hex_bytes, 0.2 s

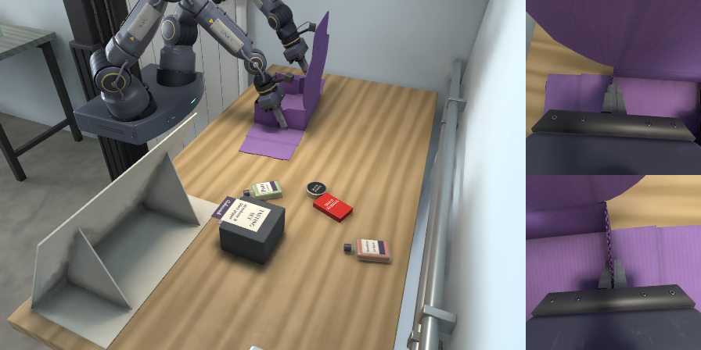R 71 668 1116, 42 90 -14, -31 0 -95, 2. L 169 598 1346, 49 86 -17, -32 0 -95, 0. Base. Camera 1459, 0 62 78, 100 0 0

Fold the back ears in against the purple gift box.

800800800800800800FEA8067FC800800800800FFF800800800
